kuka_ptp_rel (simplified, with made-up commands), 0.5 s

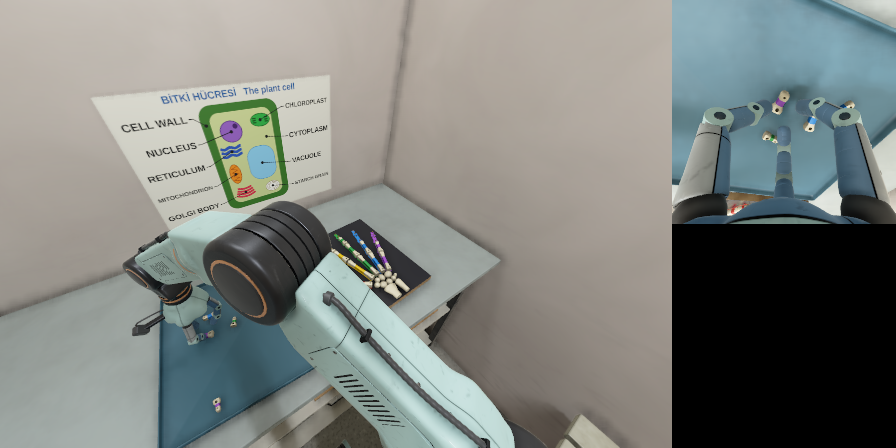R joints -31 38 76 -7 56 50, 494 301 43, 1 0 -100, 96 -28 1, 32, tips 0 -24 146, 21 12 146, -21 12 146. Torso joints 165. Base. Camera 53 165 646, 65 -41 -64, -53 -85 0

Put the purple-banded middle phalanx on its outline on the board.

PTP_REL {A1 -0.04, A2 1.18, A3 0.01, A4 -0.11, A5 -1.18, A6 -0.27}
GRIP(31.7)
